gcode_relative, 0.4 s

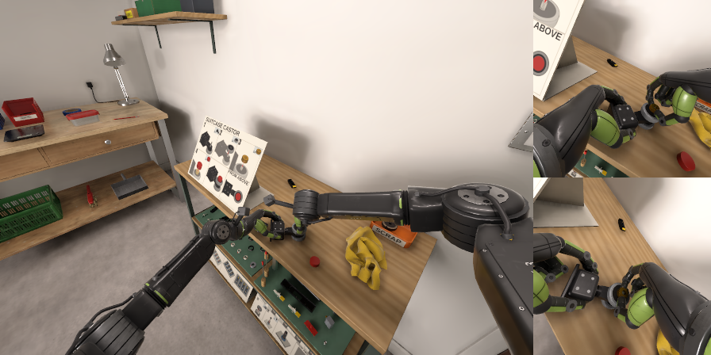R 586 -129 41, 0 1 -100, 94 -33 -1, 4, tips 17 34 105, 21 62 107, 6 43 67, -10 40 59, -21 40 54. L 595 -55 29, -7 -82 -56, -99 11 -3, 45, tips 20 -17 124, 25 -78 125, 8 -77 125, -10 -43 56, -22 -41 51. Base. Camera 108 -3 575, 83 -2 -56, -3 -100 0

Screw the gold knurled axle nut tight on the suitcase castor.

T1 G91 G1 X-1.2 Y2.1 Z0.3 A-0.2 B0.4 C-47.2 S0.4
T1 M100 (thumb) -1.0 -10.8 6.6
T1 M100 (index) -1.9 10.8 7.2
T1 M100 (middle) 0.0 0.1 -2.7
T1 M100 (ring) 0.0 1.1 -1.5
T1 M100 (little) 0.0 0.4 -1.2
T2 G91 G1 X-0.1 Y0.3 Z0.1 A0.0 B0.0 C0.0 S30.0
